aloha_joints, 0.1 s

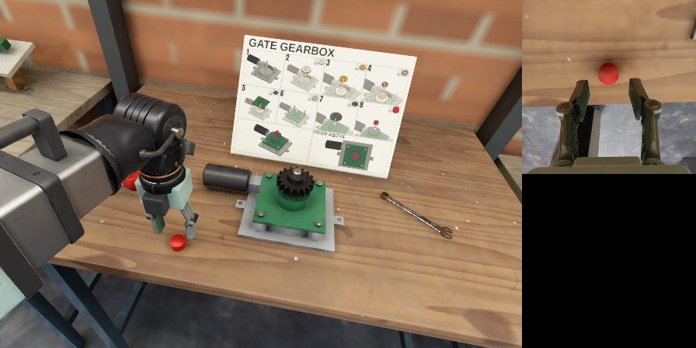R joints -16 87 33 33 0 -87 -15, 556 144 57, 0 0 -100, 52 -86 0, 50. Torso joints 682. Base. Camera 384 -172 512, 59 44 -68, 64 -76 6
[-0.280, 1.519, 0.033, 0.033, -0.004, -1.517, -0.261, 0.52, 0.682, 0.000, 0.000, 0.000]

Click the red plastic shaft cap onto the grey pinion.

[-0.279, 1.508, 0.033, 0.033, -0.002, -1.507, -0.262, 0.52, 0.682, 0.000, 0.000, 0.000]
